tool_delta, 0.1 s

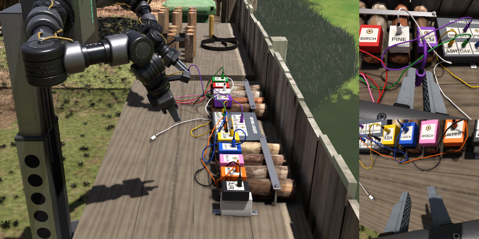R -16 556 1253, 35 85 40, 30 30 -90, 27. L 30 647 1937, 73 66 -15, -25 6 -97, 13. Base. Camera 1701, 0 42 91, 100 0 0

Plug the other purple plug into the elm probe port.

R500501500 L522506521497521495487 B500500500
